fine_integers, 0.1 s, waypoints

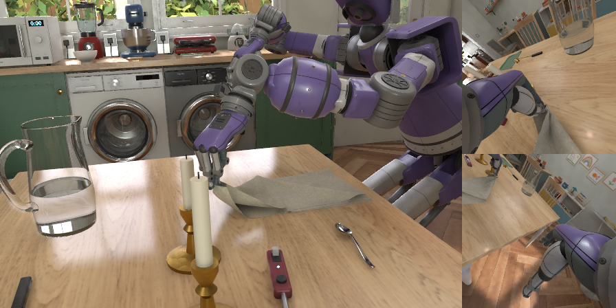R 480 -130 187, 0 0 -100, 91 42 0, 96, tips 15 -12 123, 21 106 124, 4 106 125, -13 107 122. L 691 434 76, 1 0 -100, -77 -64 -1, 0, tips 15 -39 126, 17 -52 126, 6 -45 63, -10 -43 56. Camera 795 1201 375, -17 -94 -30, -98 19 -4
48002,-13039,18747,-16933,-26460,15,9600,1494,-1204,12306,2112,10565,12424,395,10633,12532,-1255,10668,12163,69118,43385,7646,-28349,13349,-145,0,1525,-3895,12573,1662,-5203,12577,642,-4466,6282,-1029,-4323,5559

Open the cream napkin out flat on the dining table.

48027,-13044,18733,-16924,-26453,14,9600,1492,-1200,12307,2112,10562,12425,393,10631,12533,-1256,10666,12164,70798,43745,5860,-28694,12198,-168,41,1609,-5172,12176,1854,-3978,12158,643,-4446,6291,-1023,-4162,5696
